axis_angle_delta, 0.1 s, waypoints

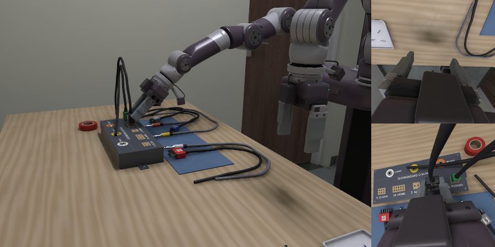R 762 -28 78, 69 12 -71, 16 -99 -1, 32. L 458 398 131, 1 0 -100, 0 -100 0, 94. Camera 839 950 366, -23 -92 -31, -97 24 1

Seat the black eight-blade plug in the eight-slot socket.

right position: 0.1 0.0 -0.2; rotation: 0.33 0.22 0.92 0.3; gripper: 0.0
left position: 0.1 0.0 0.0; rotation: 0.00 1.00 0.02 0.5
